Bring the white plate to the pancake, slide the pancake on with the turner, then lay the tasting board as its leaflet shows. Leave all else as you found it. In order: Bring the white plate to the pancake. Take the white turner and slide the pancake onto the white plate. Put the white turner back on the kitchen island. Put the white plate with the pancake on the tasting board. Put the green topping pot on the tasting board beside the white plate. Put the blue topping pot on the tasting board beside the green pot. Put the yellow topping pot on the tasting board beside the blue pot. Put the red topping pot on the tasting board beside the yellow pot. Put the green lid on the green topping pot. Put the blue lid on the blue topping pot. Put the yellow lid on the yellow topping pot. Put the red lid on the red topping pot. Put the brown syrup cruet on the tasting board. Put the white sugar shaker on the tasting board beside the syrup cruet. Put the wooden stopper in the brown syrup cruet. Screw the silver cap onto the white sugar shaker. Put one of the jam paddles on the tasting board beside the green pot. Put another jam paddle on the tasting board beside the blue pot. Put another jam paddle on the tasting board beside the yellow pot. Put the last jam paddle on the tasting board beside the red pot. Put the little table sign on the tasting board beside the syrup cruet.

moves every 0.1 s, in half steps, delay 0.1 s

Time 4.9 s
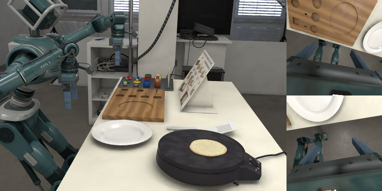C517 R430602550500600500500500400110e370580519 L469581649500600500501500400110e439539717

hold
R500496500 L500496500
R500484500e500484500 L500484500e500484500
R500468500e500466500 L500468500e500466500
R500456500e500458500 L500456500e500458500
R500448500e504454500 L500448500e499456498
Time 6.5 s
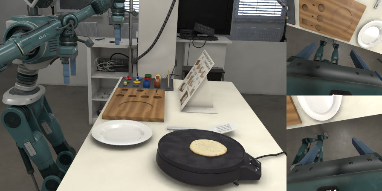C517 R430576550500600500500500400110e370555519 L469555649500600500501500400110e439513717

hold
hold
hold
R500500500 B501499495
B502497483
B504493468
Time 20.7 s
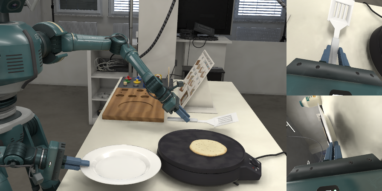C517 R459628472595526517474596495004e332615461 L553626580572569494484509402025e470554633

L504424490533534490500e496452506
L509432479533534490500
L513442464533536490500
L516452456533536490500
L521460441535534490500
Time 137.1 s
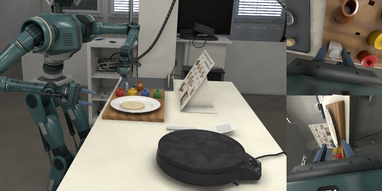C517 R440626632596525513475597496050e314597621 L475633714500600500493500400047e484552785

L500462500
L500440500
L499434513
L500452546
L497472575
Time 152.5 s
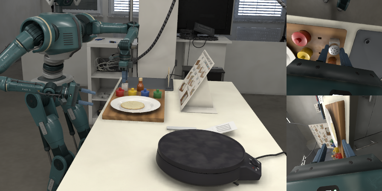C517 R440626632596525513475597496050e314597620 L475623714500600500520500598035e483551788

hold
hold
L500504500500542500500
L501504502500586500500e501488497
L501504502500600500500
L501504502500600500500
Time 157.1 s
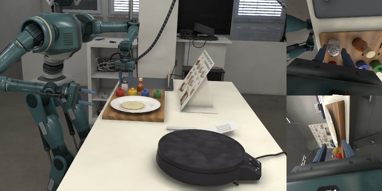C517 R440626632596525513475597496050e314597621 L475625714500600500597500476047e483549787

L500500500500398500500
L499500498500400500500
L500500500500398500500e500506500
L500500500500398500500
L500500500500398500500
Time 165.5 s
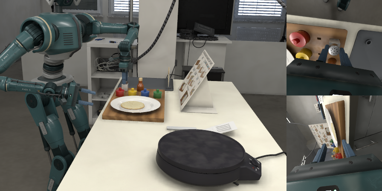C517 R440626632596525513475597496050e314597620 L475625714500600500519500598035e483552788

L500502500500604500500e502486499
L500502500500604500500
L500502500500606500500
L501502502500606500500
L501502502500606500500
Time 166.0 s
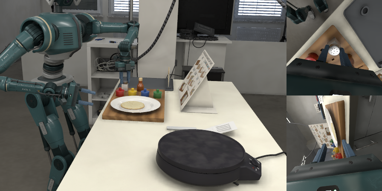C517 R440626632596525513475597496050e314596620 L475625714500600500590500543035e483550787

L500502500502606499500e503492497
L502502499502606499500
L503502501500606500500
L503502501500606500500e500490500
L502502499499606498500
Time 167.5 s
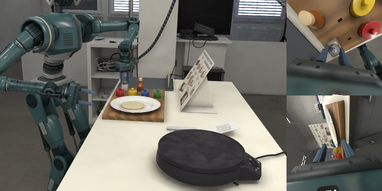C517 R440626632596525513475597496050e314597621 L475626714500600500419500442035e484545785

L502500499500558500500
L502500499502548499500
L503500501501530497500
hold
hold
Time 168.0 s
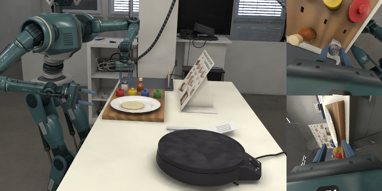C517 R440626632596525513475597496050e314597621 L475626714500600500401500487035e484544784

L501500502500500500512
hold
hold
L500500500
L500498500
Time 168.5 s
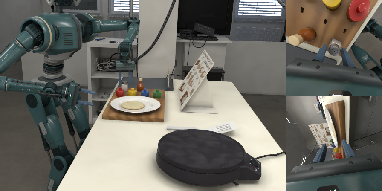C517 R440626632596525513475597496050e314597621 L475626714500600499401500488047e484544785

L500482500500496500500
L503462501500488500500
L509444505500464500500e492470516
L519434514500436500500e487466525
L538442529500420500500e481476538
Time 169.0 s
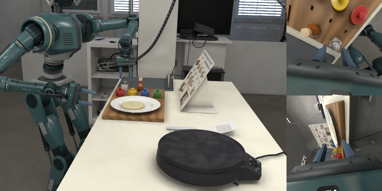C517 R440626632596525513475597496050e314597621 L476618715500600499403500475047e483540787

L559458542500414500500e478488546
L574480551500418500500e477498549
L581494559500420500500e477504544
L584500560500422500500
L584502560500422500500
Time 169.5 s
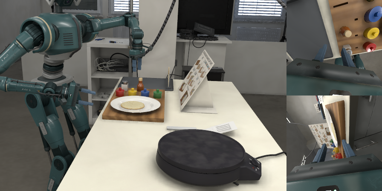C517 R440626632596525513475597496050e314597621 L495608728501600499456500410047e477537799

L584502560500420500500
L581500559500420500500
L577500554500418500500e496500506
L574500551502414499479e500498500
L574500551501414497500e503502497
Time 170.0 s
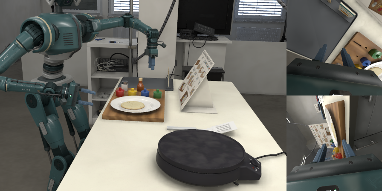C517 R440626632596525513475597496050e314597621 L515608743500600499525499403047e474540805

L571500550499414498500e504502494
L569500551500414500500e511502485
L571500550500416500500e515502479
L566502548502420499500
L556502541502430499500
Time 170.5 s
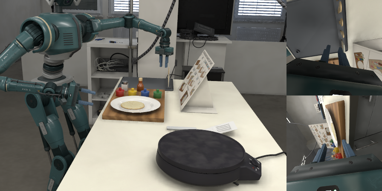C517 R440626632596525513475597496050e314597621 L537608758500600500592500461026e476540802

L540504529499450498500
L523510514499474498500
L509508507502490499500
hold
L500500500500500500500
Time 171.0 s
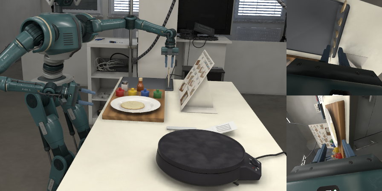C517 R440626632596525513475597496050e314597621 L545610764500600500600500493026e478542797

hold
hold
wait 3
L501516497
L505534496
L505546496
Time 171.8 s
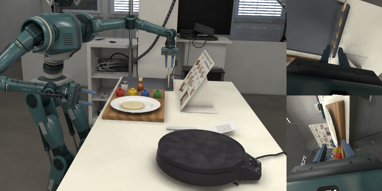C517 R440626632596525513475597496050e314597621 L545610764500600500600500493026e479542797

L502548499
L501538502
L500526500
L499514498
hold
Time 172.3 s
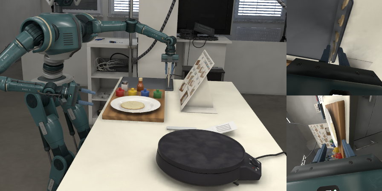C517 R440626632596525513475597496050e314597621 L546622763500600500600500493026e480547795

L500500500
L500500500500500500474
hold
hold
hold
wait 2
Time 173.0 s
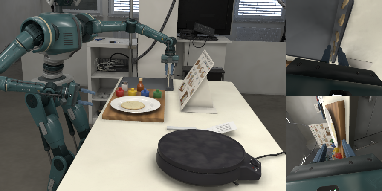C517 R440626632596525513475597496050e314597621 L546623763500600500600500493018e480547795

hold
hold
L500498500
L500484500
L501464502
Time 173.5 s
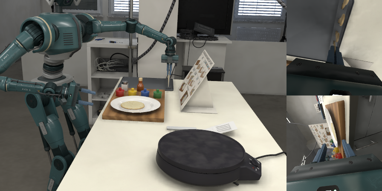C517 R440626632596525513475597496050e314597621 L546622763500600500600500493003e480547795

L500444500
L500428500
L499412498e493460505
L495410489
L485438454
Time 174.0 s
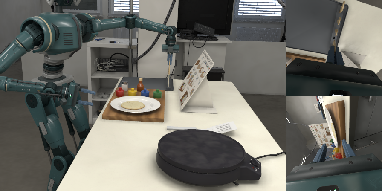C517 R440626632596525513475597496050e314597620 L546603763500600500600500493003e478540797

L476472421
L471492406
L467498401500500500500
L467500401
L469500400e513488453
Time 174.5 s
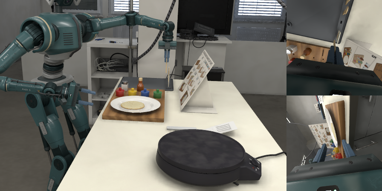C517 R440626632596525513475597496050e314597620 L538597740500600500600500493003e480535791

L469500400e514488446
L468500403e513492444
L468502403e512496441
L470502402e510496435
L469508407
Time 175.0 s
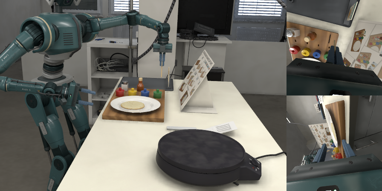C517 R440626632596525513475597496050e314597621 L529597713500600500600500493003e484533775

L473520416
L485548450
L496568484
L500562500
L501540502
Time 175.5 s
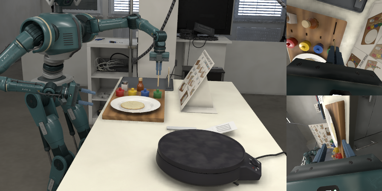C517 R440626632596525513475597496050e314597621 L524609698500600500600500493003e486537762

L500518500
hold
hold
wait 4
L500508494
L499516487
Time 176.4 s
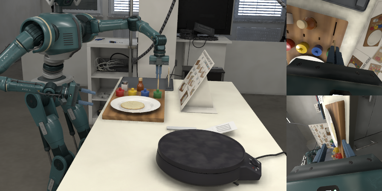C517 R440626632596525513475597496050e314597621 L524612698500600500600500493003e487540762

L498518486
L500516489
L500514496
L501512497
L502508499
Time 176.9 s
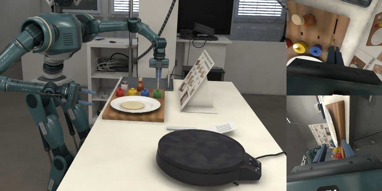C517 R440626632596525513475597496050e314597621 L524616696500600500600500493003e487543759

hold
L500500500
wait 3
L500502500
L500506500
L500510500
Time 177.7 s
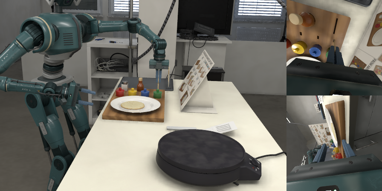C517 R440626632596525513475597496050e314597621 L524618695500600500600500493003e487543759

L500510500
L500510500
L500510500
L500508500
L500508500
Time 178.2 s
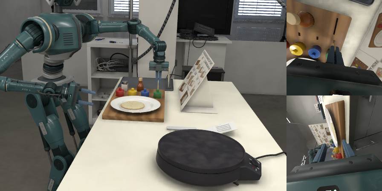C517 R440626632596525513475597496050e314597621 L524620695500600500600500493003e487545758

L500510500
L500510500
L500508500
hold
hold
L501504502500500500510
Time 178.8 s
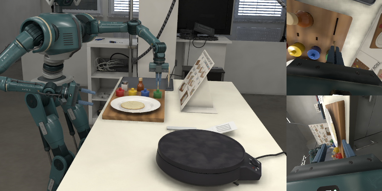C517 R440626632596525513475597496050e314597621 L524622695500600500600500493003e487546758

L501504502500500500508
hold
hold
L500496500500500500515
L500482500
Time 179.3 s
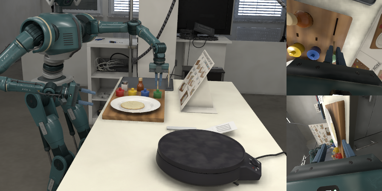C517 R440626632596525513475597496050e314597621 L524623696500600500600500493011e487546758

L500462500
L501436502
L503424512e496458517
L511446547e496464541
L522480582
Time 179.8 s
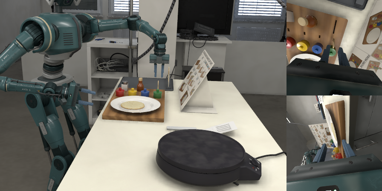C517 R440626632596525513475597496050e314597621 L525610697500600500600500493026e487539761

L527496599500500500500
L527500601
L527500601
L527500599
L529500599
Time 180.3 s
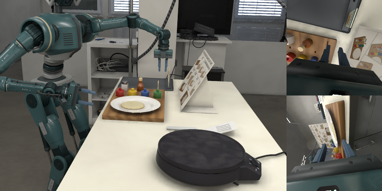C517 R440626632596525513475597496050e314597621 L532607725501600500600499493026e484538780

L529500599
L527500599e483500546
L527500601
L527500601
L529500599
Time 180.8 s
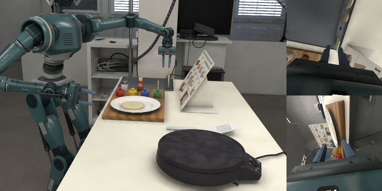C517 R440626632596525513475597496050e314597621 L540607753501600500600499493026e479539795

L525500589
L522502578
L515512552
L506520526
L503514507
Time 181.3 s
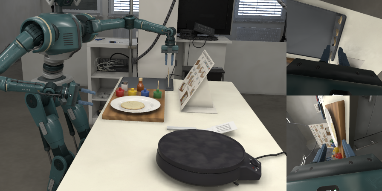C517 R440626632596525513475597496050e314597621 L546609773500600500600500493026e476542801

hold
L499500498
hold
hold
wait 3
L502516499
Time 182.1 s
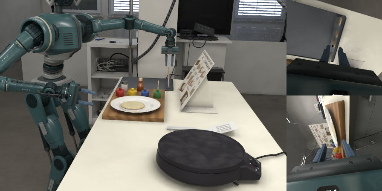C517 R440626632596525513475597496050e314597621 L546610774501600500600499493026e476542801

L504534498501500502500
L502546499
L502548499
L500538500
L500526500
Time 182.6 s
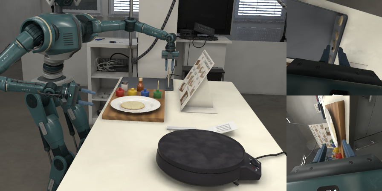C517 R440626632596525513475597496050e314597621 L547618773500600500600500493026e478546799

L500514500
hold
hold
L500500500500500500474
hold
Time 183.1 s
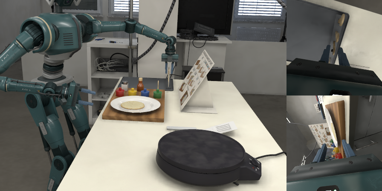C517 R440626632596525513475597496050e314597621 L547623773500600500600500493026e478548798

hold
hold
hold
hold
L500496500
L500482500
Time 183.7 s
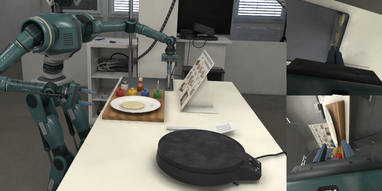C517 R440626632596525513475597496050e314597621 L547623773500600500600500493003e478548798

L499466498
L493452488e496472506
L484446472
L470462445
L458484422
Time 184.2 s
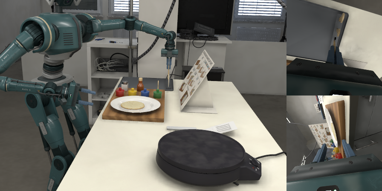C517 R440626632596525513475597496050e314597621 L545613770500600500600500493003e477543800

L453496409
L451498410
L451500410
L451500410e514488470
L451502410e514486466
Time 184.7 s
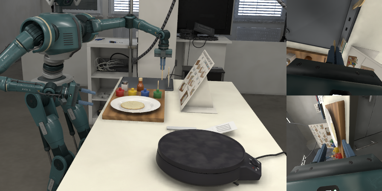C517 R440626632596525513475597496050e314597621 L532611747500600500600500493003e478540797

L451500410e516490461
L452500412e515492459
L451500410e517494452
L450500408e516492445
L452500412
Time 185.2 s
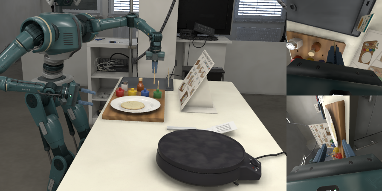C517 R440626632596525513475597496050e314597621 L520611724500600501600500493003e483537786

L458500420
L462500429
L473506451
L484510472
L495508487
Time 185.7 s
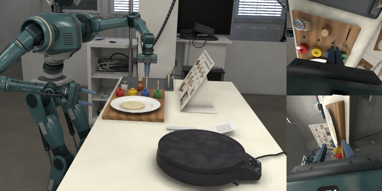C517 R440626632596525513475597496050e314596621 L508611702500600501600500492003e486536771

hold
hold
L501500502499500498500
hold
L500500500500500500500
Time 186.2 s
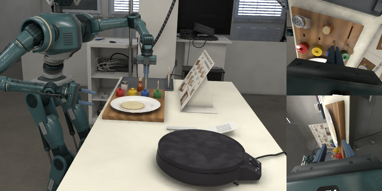C517 R440626632596525513475597496050e314596620 L506612700500600500600500493003e486537770

hold
hold
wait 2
L500508494
L499514487
L499518487
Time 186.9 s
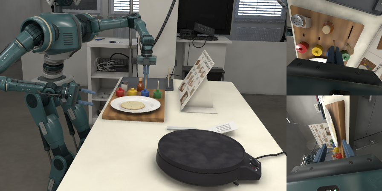C517 R440626632596525513475597496050e314596620 L506613699500600500600500493003e486537769

L500516489
L500514494
L499512498
hold
hold
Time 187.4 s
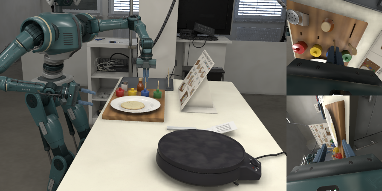C517 R440626632596525513475597496050e314596620 L506617697500600500600500493003e487539767

L500500500
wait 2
L500504500
L500508500
L500510500
L500510500
L500510500
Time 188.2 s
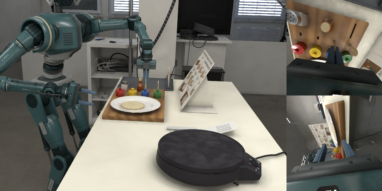C517 R440626632596525513475597496050e314596620 L506619697500600500600500493003e487540766

L500508500
L500508500
L500510500
L500510500
L500508500
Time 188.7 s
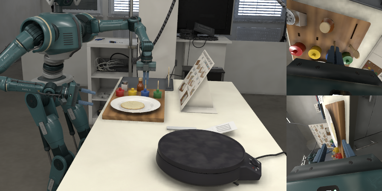C517 R440626632596525513475597496050e314596620 L506621697500600500600500493003e487542766

L500506500
hold
hold
L500500500
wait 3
L500500500500500500510
L500500500500500500508
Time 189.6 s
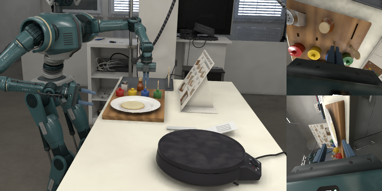C517 R440626632596525513475597496050e314596620 L506622697500600500600500493003e487542766

hold
hold
L500494500500500500515
L500478500
L501454502
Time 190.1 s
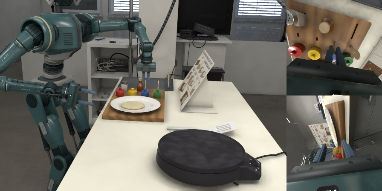C517 R440626632596525513475597496050e314596620 L506622697500600500600500493015e487542766

L502430506
L510428524
L527458558
L541488587
L546500598
